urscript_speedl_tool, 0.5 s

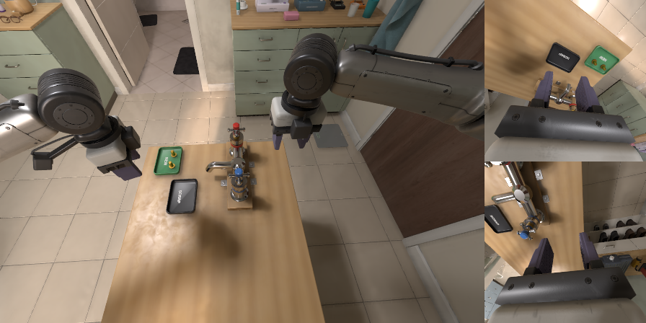R 108 337 286, 1 100 0, 100 -1 7, 47. L -253 359 231, 1 100 0, -37 1 93, 41. Base. Camera 592, 0 83 56, 100 0 0

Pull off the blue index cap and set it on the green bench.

speedl(in_tool([-0.048, -0.195, 0.076, 0.00, 0.00, 0.00]), a=5) # right
rq_move(153) # right
speedl(in_tool([0.013, 0.005, 0.043, -0.01, 0.00, 0.45]), a=5) # left
rq_move(178) # left
set_base([0.000, 0.000, 0.000])
